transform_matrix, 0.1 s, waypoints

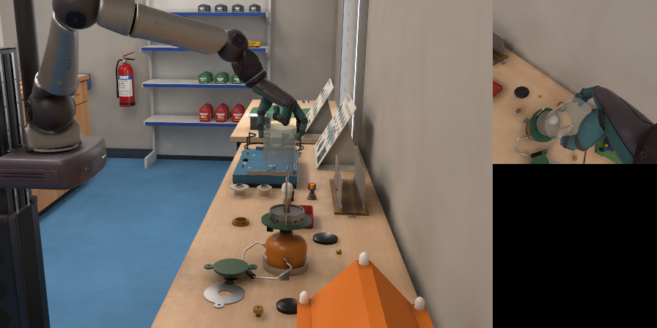R 640 -21 350, -1 0 -100, 100 -3 -1, 72, tips 15 4 124, 24 92 125, 6 92 125, -10 42 56, -22 42 51. Base. Camera 679 -1325 632, -9 96 -27, 100 9 0
matrix: 0.033 0.999 -0.011 0.640 0.999 -0.033 0.005 -0.021 0.005 -0.011 -1.000 0.350; gripper: 0.072; thumb: 0.015 0.004 0.124; index: 0.024 0.092 0.125; middle: 0.006 0.092 0.125; ring: -0.010 0.042 0.056; little: -0.022 0.042 0.051
base: 0.000 0.000 0.000

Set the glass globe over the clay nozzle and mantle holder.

matrix: 0.069 0.998 -0.002 0.658 0.998 -0.069 0.002 -0.021 0.002 -0.002 -1.000 0.335; gripper: 0.058; thumb: 0.017 0.033 0.122; index: 0.022 0.073 0.125; middle: 0.006 0.080 0.124; ring: -0.009 0.041 0.057
